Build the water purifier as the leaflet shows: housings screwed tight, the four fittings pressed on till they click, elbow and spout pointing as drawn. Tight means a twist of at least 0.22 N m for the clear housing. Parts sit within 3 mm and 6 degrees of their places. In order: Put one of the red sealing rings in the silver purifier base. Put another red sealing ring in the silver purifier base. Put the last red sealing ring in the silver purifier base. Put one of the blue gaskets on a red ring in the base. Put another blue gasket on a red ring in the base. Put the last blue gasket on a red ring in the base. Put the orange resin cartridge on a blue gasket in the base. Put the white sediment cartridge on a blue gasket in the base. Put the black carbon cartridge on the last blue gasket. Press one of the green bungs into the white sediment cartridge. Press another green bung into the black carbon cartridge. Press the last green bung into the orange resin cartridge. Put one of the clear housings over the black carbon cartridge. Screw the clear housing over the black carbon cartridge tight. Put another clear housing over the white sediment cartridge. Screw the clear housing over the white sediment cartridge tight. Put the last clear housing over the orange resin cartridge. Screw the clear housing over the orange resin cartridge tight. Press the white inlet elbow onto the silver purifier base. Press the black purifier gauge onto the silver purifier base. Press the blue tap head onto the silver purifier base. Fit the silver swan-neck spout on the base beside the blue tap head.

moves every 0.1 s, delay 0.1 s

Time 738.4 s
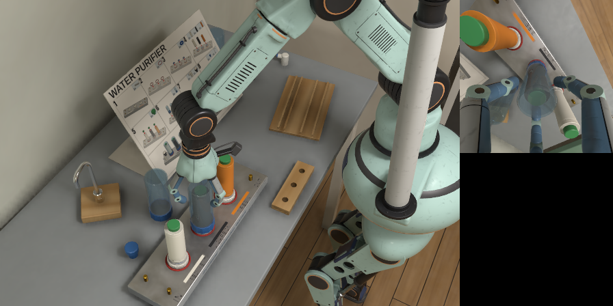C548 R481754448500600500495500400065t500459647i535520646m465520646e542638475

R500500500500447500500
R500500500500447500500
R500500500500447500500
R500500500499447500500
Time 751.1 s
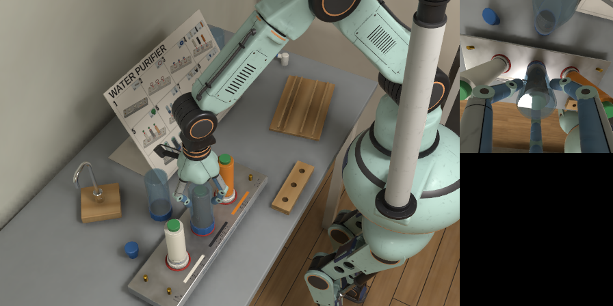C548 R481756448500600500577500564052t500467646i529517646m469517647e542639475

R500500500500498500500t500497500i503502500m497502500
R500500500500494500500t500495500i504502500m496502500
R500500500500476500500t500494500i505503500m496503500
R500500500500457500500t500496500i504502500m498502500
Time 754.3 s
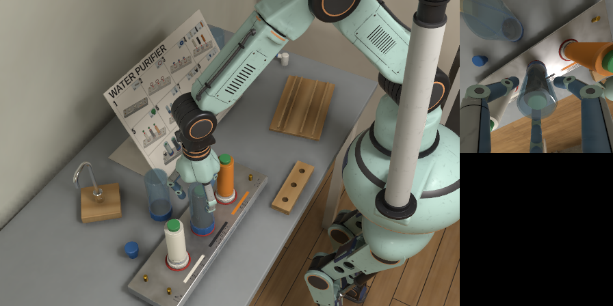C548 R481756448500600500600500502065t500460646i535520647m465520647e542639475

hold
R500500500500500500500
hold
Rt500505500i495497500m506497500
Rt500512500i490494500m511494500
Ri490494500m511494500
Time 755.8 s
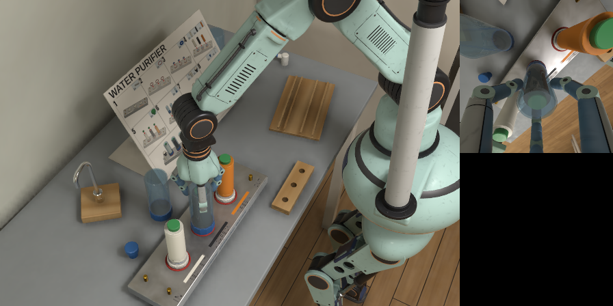C548 R481756448500600500590500456051t500467647i530517647m471517647e542639475

R499500500500551500500
R499500500500551500500
R500500500500551500500
R500500500500551500500i484493495m514491495
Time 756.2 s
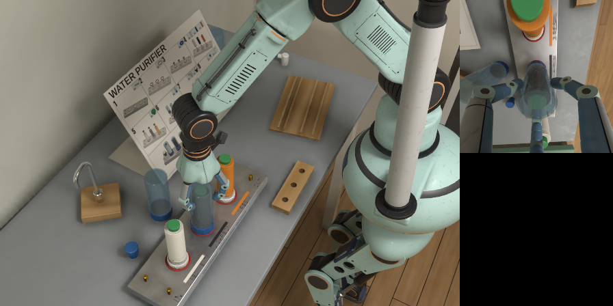C548 R481756448500600500534500406051t500467647i531517647m471517647e542639475

R499500500500551500500
R499500500500551500500
R499500500500551500500
R499500500500551500500
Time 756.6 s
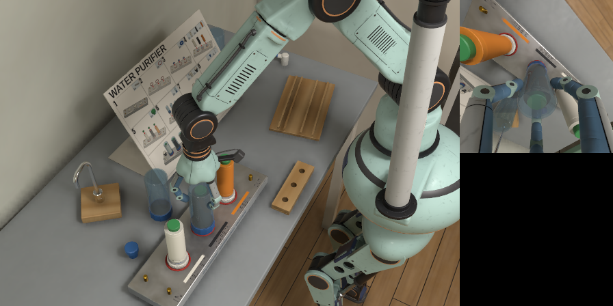C548 R481756448500600500458500409051t500467647i530517647m471517647e542639475

R499500500500551500500
R499500500500551500500
R499500500500551500500
R499500500500552500500
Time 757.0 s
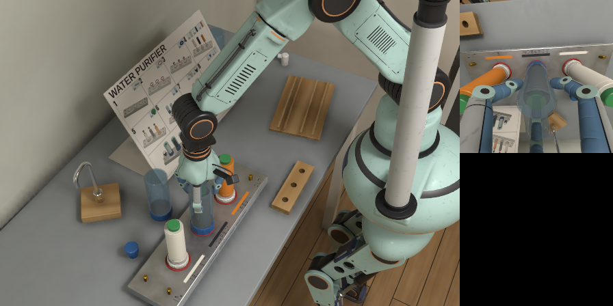C548 R481756448500600500407500464051t500466647i530517647m471517647e542639475

R499500500500552500500t500511496i484494495m514492495
R499500500500551500500
R499500500500551500500
R499500500500551500500
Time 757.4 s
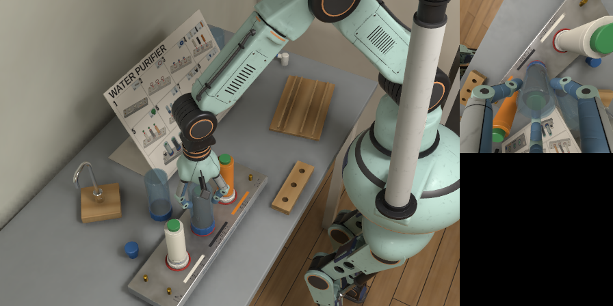C548 R481756448500600500409500540051t500466647i530517646m471516647e542639475

R499500500501550500500
R499499500501551500500
R499499500500552500500
R499500500500552500500
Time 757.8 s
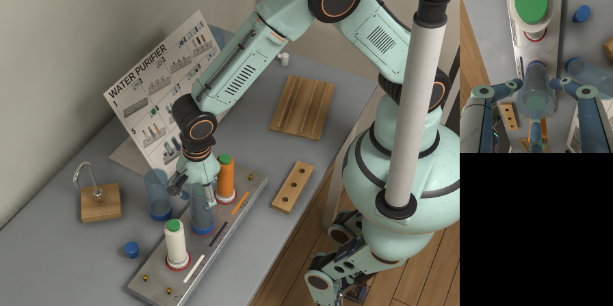C548 R481756448500600500462500593051t500466646i529517646m470516647e541639475

R499500500500549500500
R499499500500540500500
R499499501500532500500
R499500501500528500500i483497495m512488495
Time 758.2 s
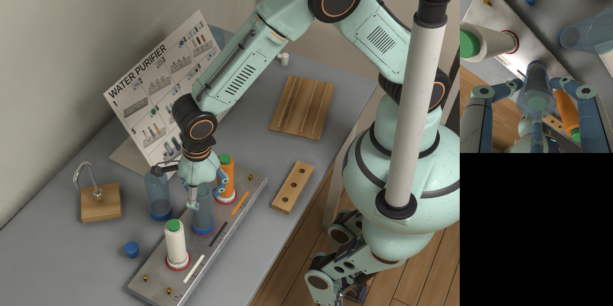C548 R481756448500600500532500595051t500467646i531515646m472520647e541639475

R500500500500527500500i483502496m510484495
R500500500500527500500i482504496m509481495
R500500500501526500500i481506496m507478495
R500499500501517500500
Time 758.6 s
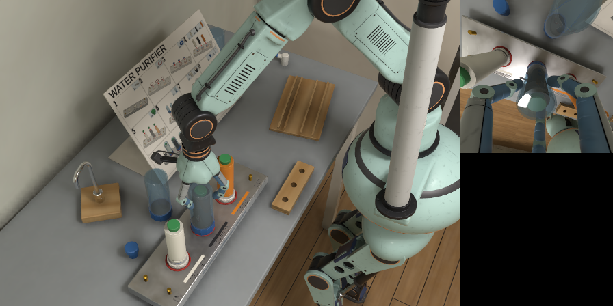C548 R481756448500600500566500575051t500467646i531511646m475525646e541639475

R501499499500507500500
hold
hold
Rt500506498i493501498m503487498
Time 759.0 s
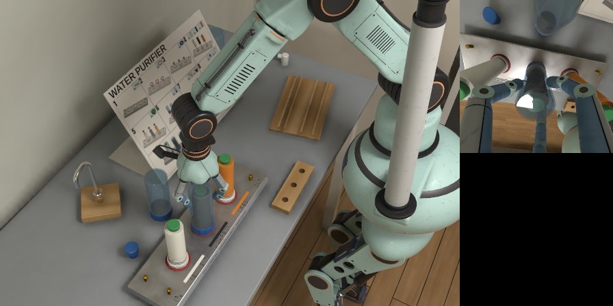C548 R481756448500600500575500566051t500467646i529510646m476526646e542639475

Rt500501500i500499500m500501500
Rt500498500i502501500m498501500
Rt500496500i503503500m495501500
Rt500493500i505507500m492500500
Rt500495500i505508500m491496500
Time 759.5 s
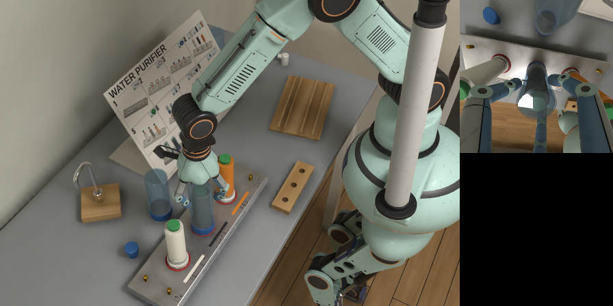C548 R481756448500600500576500565058t500463646i534511646m473528646e542639475

Ri502508500m493494500
Rm496494500
Ri499503500
Rm499498500
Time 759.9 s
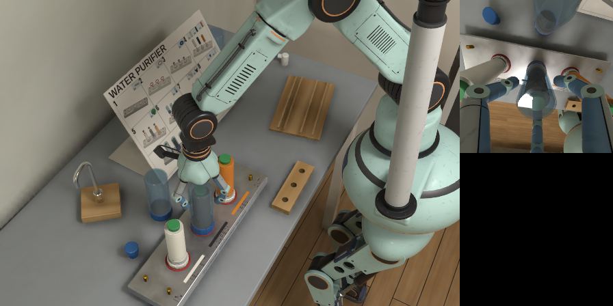C548 R481756448500600500576500564066t500459646i536520646m465522646e542639475

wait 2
R500491500t500499500m499500500
R500481500
R500475500
R499474501500498500500
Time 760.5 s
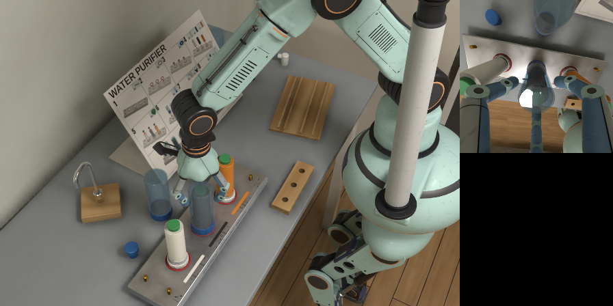C548 R481752448500600500576500564066t500459646i536520646m464521646e544637476

R491476505500491500500
R483481510500483500500
R475490515500475499500
R470498519500470499500
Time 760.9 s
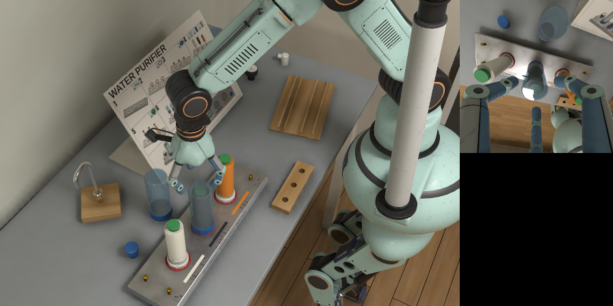C548 R477742450499600500567500574067t500459646i536520646m464521646e546635478

R468504520500468500500
R469507519500468501500
R470510519500468501500
R472514519500470501500
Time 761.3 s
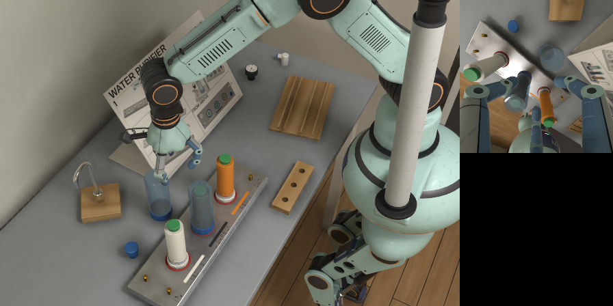C548 R464742458500600500526500597067t500459646i536520646m464521646e538641480

R478518514500475501500
R486519509500481501500
R493512504500490501500
hold
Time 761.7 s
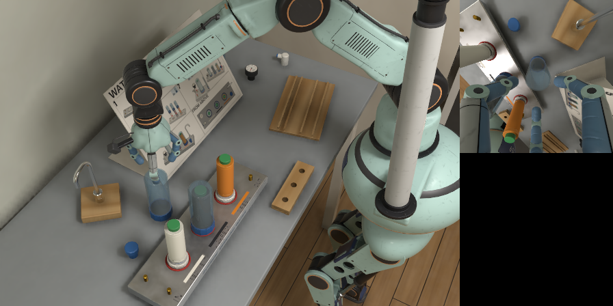C548 R454750465500600500488500599067t500459646i536520646m464521646e530649481

hold
hold
hold
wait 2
R500510500
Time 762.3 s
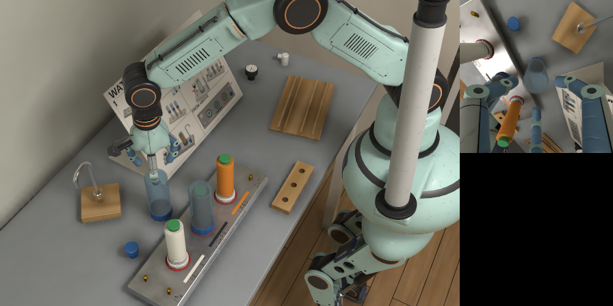C548 R454751465500600500485500599067t500459646i536520646m464521646e529650481

R499521499
R499525499500499499500
R499523499
R499520500
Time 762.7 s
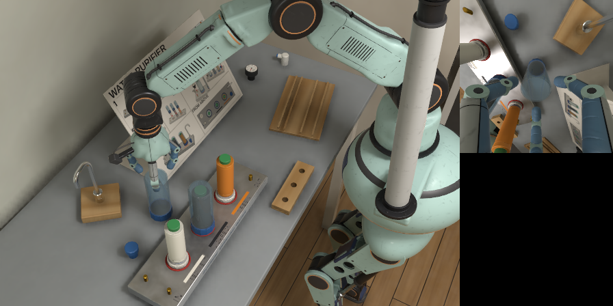C548 R453758464500600500485500599067t500459646i536520646m464521646e527653481

R500516500
R501509500
hold
hold
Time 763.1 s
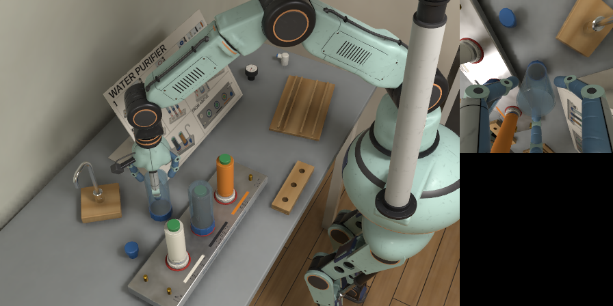C548 R453765464501600500485500599067t500459646i536520646m464521646e524656480

Rt500505500i495498500m505497500
Rt500511500i490495500m510494500
Rt500511500i490495500m510494500
Rt500511500i490494500m510494500
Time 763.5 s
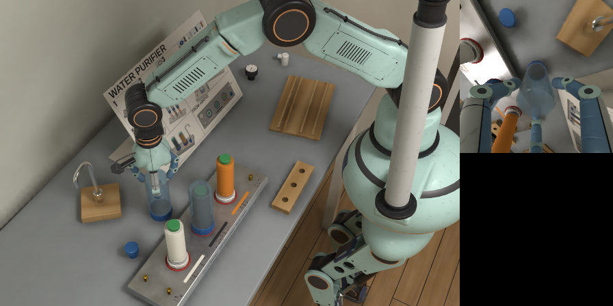C548 R453764464500600500485500599054t500465646i530518646m469518647e524656480

Rt500502499i496498499m504498499
Rt500508497i489493496m511493496
Rt500514495i482489492m519489492
Rt500516495i481489492m520489492
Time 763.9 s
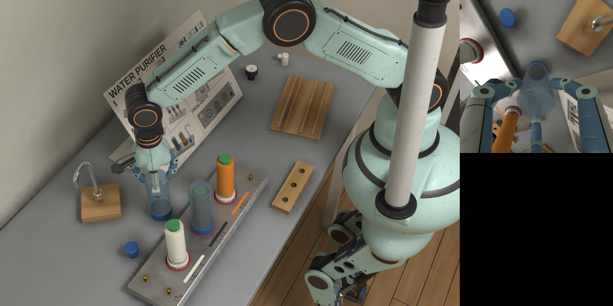C548 R453764464500600500485500599052t500466647i530517647m470517647e524656480

hold
Rm519490492
Rt500515495
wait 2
R500485500500494500500
R500469499500487500500
R500456496500478500500
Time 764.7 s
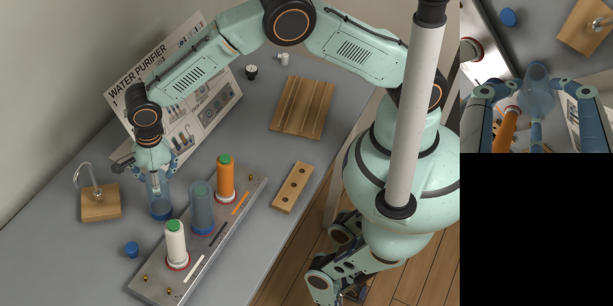C548 R453762464501600500481500598051t500467646i529517646m471517646e525655481

R502451493500471500500
R503450489500467500500
R504454485500466500500
R506458481500466500500
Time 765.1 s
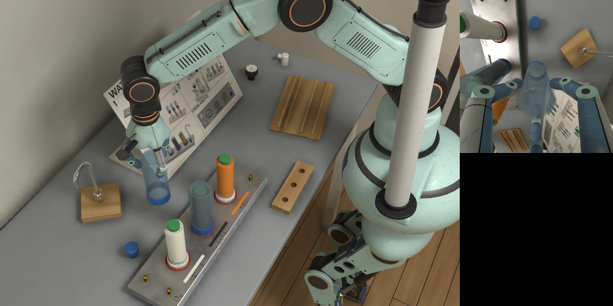C548 R454742462500600500444500583051t500467646i529517646m471517646e532647480

R508462477500466500500
R509466472500466499500
R510471468500466499500
R512475463500466500500
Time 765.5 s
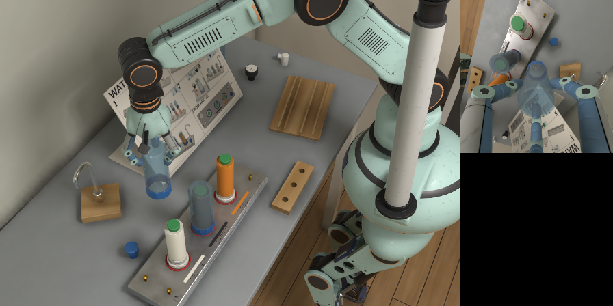C548 R458725452500600500410500544051t500467646i529517646m471517646e537642477

R514478460499467500500
R515482457499468499500
R514486457500470499500
R511497467500477500500
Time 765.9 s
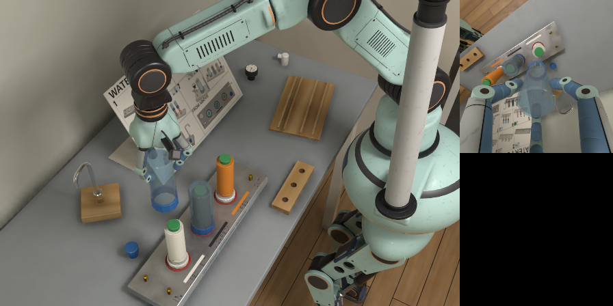C548 R463715434500600500400500494051t500467646i529517646m471517646e541641470

R507507479499485500500
R503507490499493500500
hold
hold
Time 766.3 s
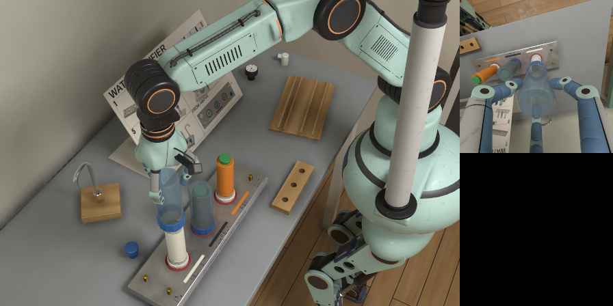C548 R467716424500600500405500469051t500467646i529517646m471517646e541642465

hold
hold
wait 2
R501504502
R502508502i480491492m518489493
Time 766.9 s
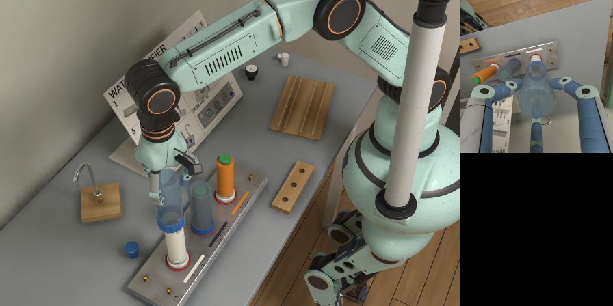C548 R467716424500600500405500469051t500467646i529517646m471517646e541642465

R502509502
R500511501
R500517500
R500524500
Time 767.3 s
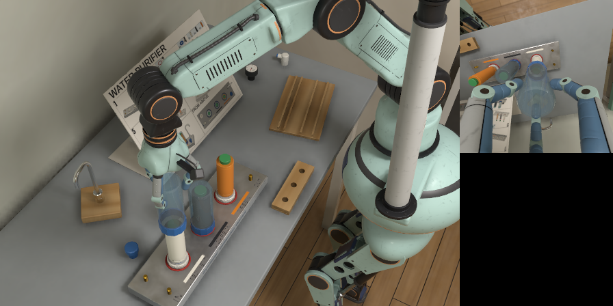C548 R467721425500600500405500469051t500467646i529517646m470516646e541642466

R500527500
R500527500i482489493
R501527500
R501527500
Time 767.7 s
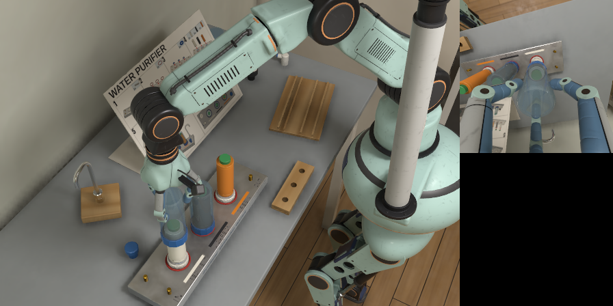C548 R467733425500600500405500469051t500467646i529517646m470516646e539644465

R500527500
R500526500
R500527500
R500525500
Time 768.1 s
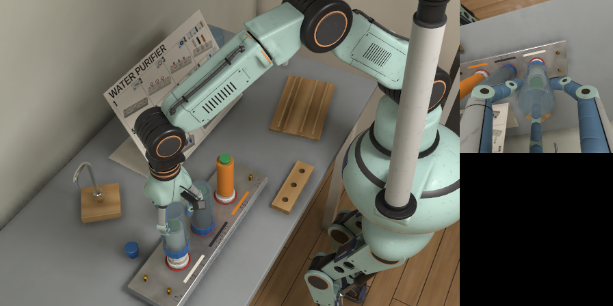C548 R467745425500600500405500469051t500467646i529517646m470516646e536647463

R501515500
hold
R500500501
hold
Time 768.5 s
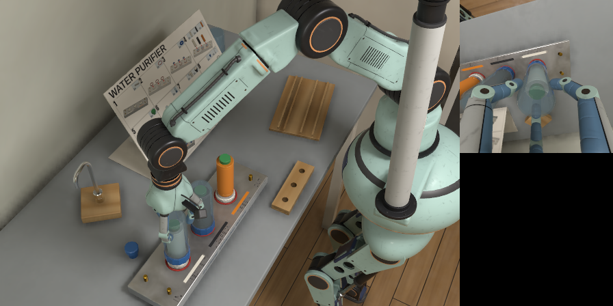C548 R467750425500600500405500469051t500467646i529517646m470516646e535649463

R500500500m519490493
hold
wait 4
R499502500501500500500
R499503499
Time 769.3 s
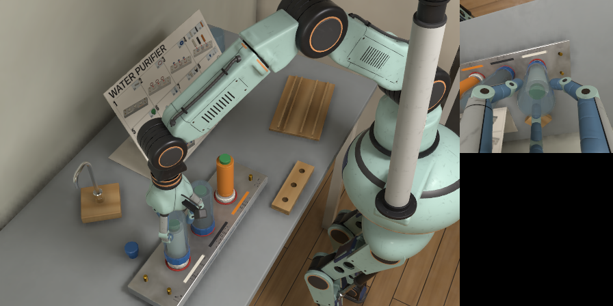C548 R467750425500600500405500469051t500467646i529517646m471517646e535649463

R500503499
R500503500
R500504500
R500505500
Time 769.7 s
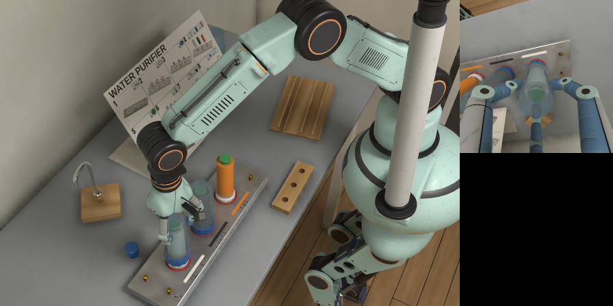C548 R467752424500600501405500469051t500467646i529517646m471517646e534650462

R500505500
R500505500
R500503501
hold
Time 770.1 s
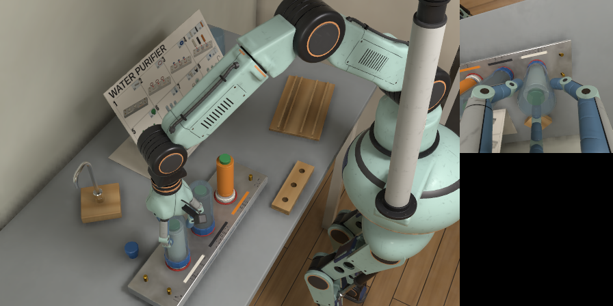C548 R467754424500600501405500469051t500467646i530517646m471517646e534651462

hold
R500503501500520499500
R500503501500542500500
R500503501501550500500
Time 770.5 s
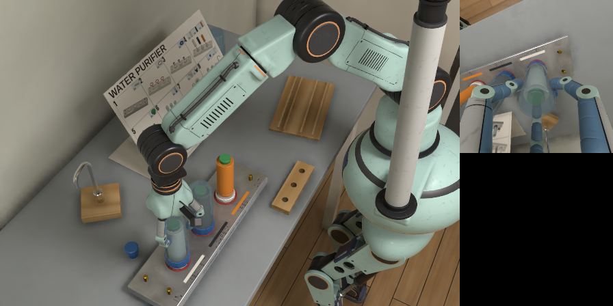C548 R467754424500600500401500490051t500467646i530516646m472517646e533651462

R500503501501550500500i480491492
R500503501500550500500
R500503501500551500500
R499503502501551500500
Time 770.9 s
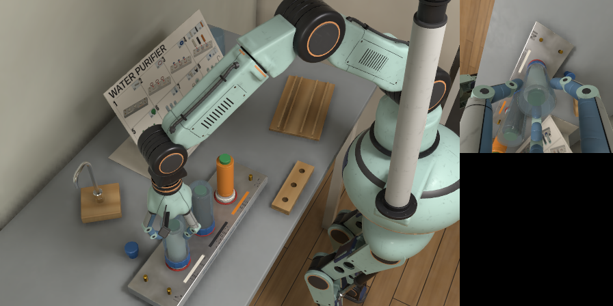C548 R467754424500600500420500561051t500467646i530516646m472517646e533651462

R499503501501551500500
R500503501500551500500
R500503502500551500500
R500503502501550500500
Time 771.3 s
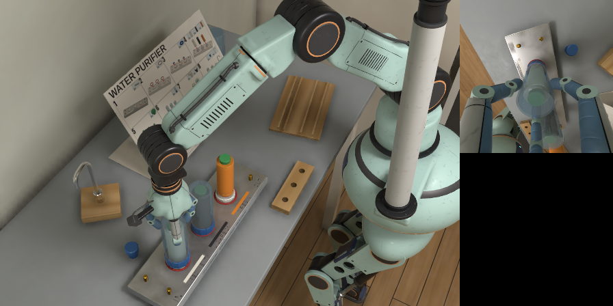C548 R467754424500600500484500599051t500466646i529516646m471516646e533651462

R500503501501550500500
R500503501501551500500
R500503502501547500500
R500503502501530500500
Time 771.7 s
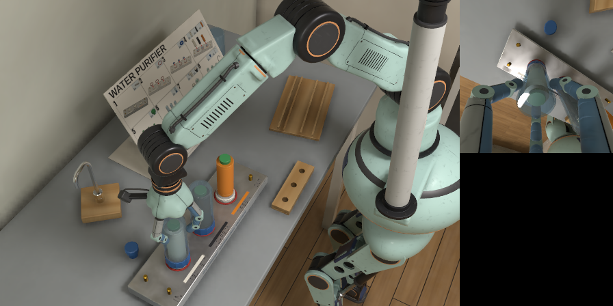C548 R467754424500600500556500583051t500466646i529516646m471516646e533651462

hold
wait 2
Rt500508498i490496497m510495497
Rt500499500i500500501m501500500
R500503502501498499500t500498500i502501500m498501500
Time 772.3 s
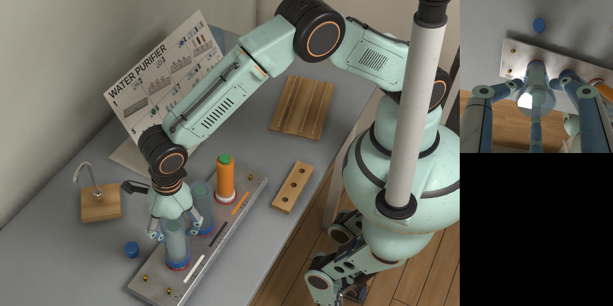C548 R467754424500600500569500572052t500466646i529517646m470516646e533651462

R500503501500494499500t500496500i504502500m497502500
R500503501500476500500t500496500i505503500m496504500
R500501501500457500500t500496500
R500499500500448500500
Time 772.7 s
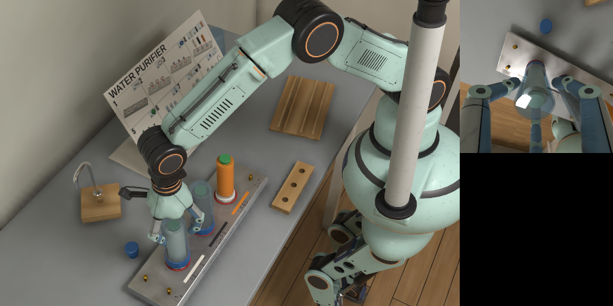C548 R467755425500600500548499588061t500461646i533519646m466519646e533652462

R500500500500446500500t500499500
R500500500500447500500
R500500500499446500500
R500500500499447499500
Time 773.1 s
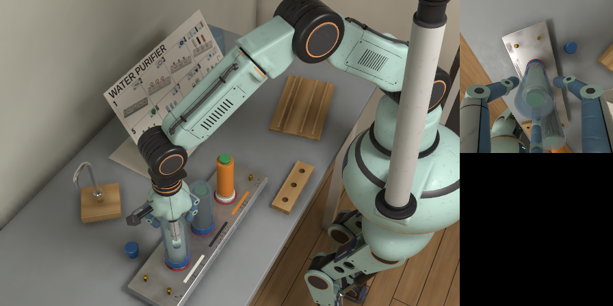C548 R467755425500600501469499595064t500459646i535520646m465520646e533652462

R500500500500447499500
R500500500500446500500
R500500500499447500500
R500500500499446500500
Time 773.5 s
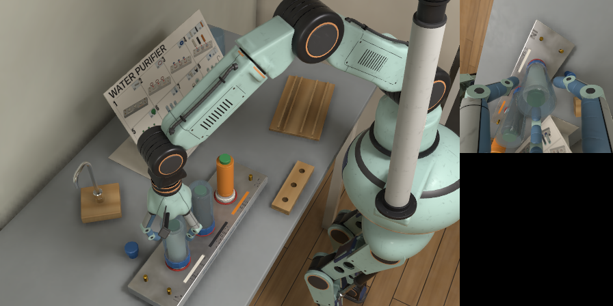C548 R467755425500600501410500543064t500459646i535520646m465520646e533652462

R500500500500446500500
R500500500500446500500
R500500500500447500500
R500500500500447499500
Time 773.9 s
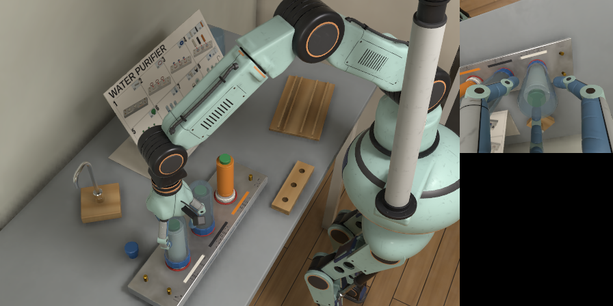C548 R467755425500600501407500464064t500459646i535520646m465520646e533651462

R500500500500447499500
R500501500499446500500
R500500500499446500500
R500500500500446500500
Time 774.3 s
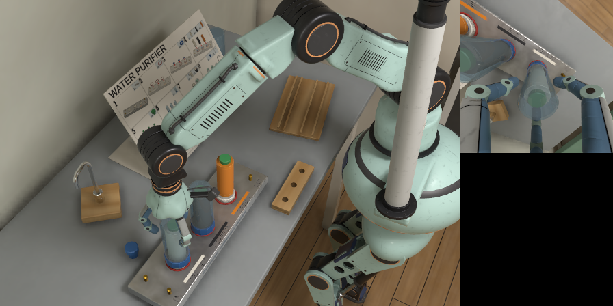C548 R467755425500600500472500404064t500459646i535520646m465520646e533652462

R500500500500446500500
R500500500500446500500
R500500500500447500500
R500500500500447500500
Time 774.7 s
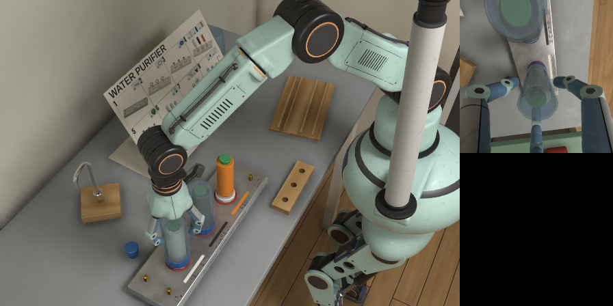C548 R467755425500600501542501409064t500459646i535520646m465520646e533652462

R500500500499446500500
R500500500499446500500
R500500500500447500500
R500500500500446500500
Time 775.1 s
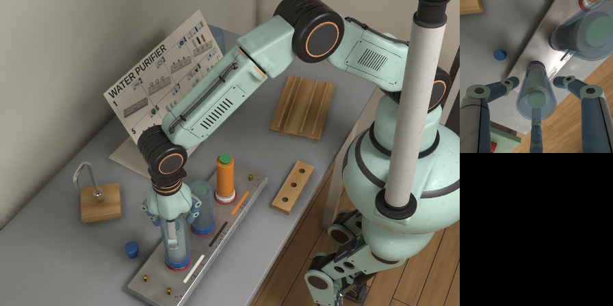C548 R467755425500600500595500468064t500459646i535520646m465520646e533651462

R500500500500449500500
R500500500500469500500
R500500500500490500500
hold
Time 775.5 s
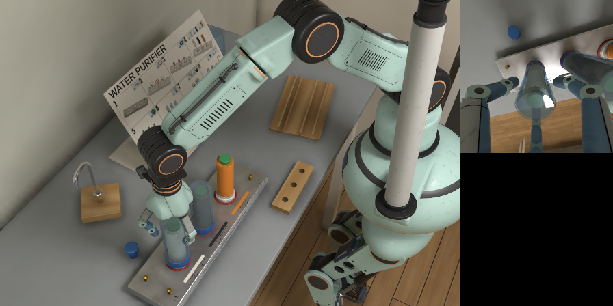C548 R467755425500600501597500525064t500459646i535520646m465520646e533652462

R500500500500500500500
hold
Rt500505500i495497500m505497500
Rt500512500i490494500m510494500
Ri490494500m510494500
Rt500502500i490494500m499500500
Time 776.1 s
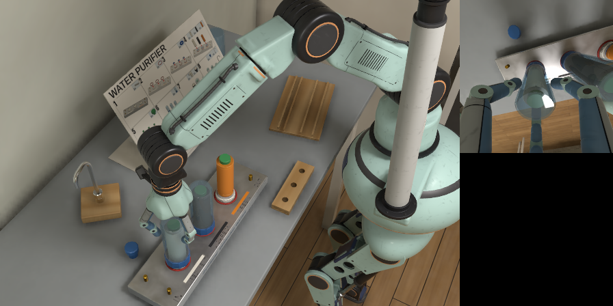C548 R467755425500600501597500525054t500465647i529517646m469518647e533652462

Rt500503499i497499499m504497499
Rt500508497i492496496m510494496
Rt500513496i488493495m517491495
Rt500513496i487492495m516491494
R500500500500504500500m515491495
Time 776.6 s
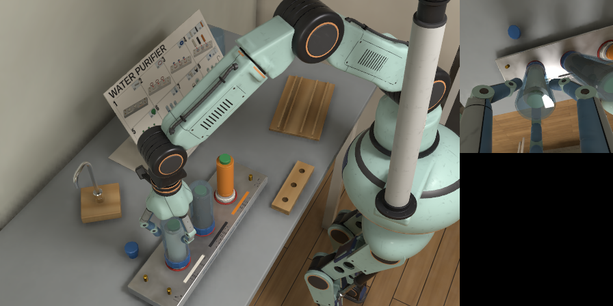C548 R467755425500600501597500525052t500466647i528516646m469518647e533652462

R500500500500523500500
R500500500500543500500m514490495
R500500500500552500500
R500500500500554500500
